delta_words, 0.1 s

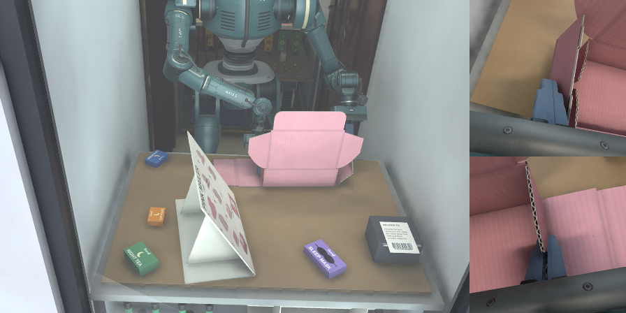R 125 938 1280, 3 87 -49, -100 -1 -9, 3. L 414 853 1333, 4 81 -59, -100 -1 -8, 0. Base. Camera 1769, 2 57 82, 100 -4 0

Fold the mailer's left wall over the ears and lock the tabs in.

R left 2 down 16 near 1 tipnear 1 ccw 1 close 3 L left 17 up 17 near 19 tipaway 5 open 1 B500500500
